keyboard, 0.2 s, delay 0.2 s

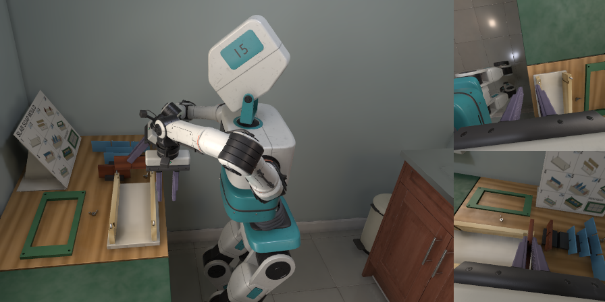R -320 845 1282, -61 79 -10, -17 -1 99, 12. L -135 775 968, -3 100 4, -98 -2 -18, 34. Base. Camera 1004, 4 52 85, 100 -7 0

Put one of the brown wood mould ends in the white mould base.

R> d1 f6 s1 x11
